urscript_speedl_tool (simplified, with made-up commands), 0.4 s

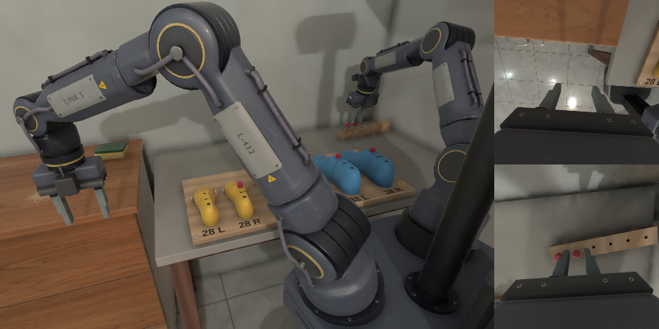R 435 423 1110, -6 98 20, 96 0 28, 27. L -346 369 465, 0 100 0, 96 0 28, 60. Base. Camera 499, -2 49 87, 100 3 0

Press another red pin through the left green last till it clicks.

right: speedl(in_tool([-0.003, -0.001, 0.016, 0.00, 0.00, 0.00]), a=5)
right: rq_move(192)
left: speedl(in_tool([0.000, 0.000, 0.000, 0.00, 0.00, 0.00]), a=5)
left: rq_move(116)
set_base([0.000, 0.000, 0.000])
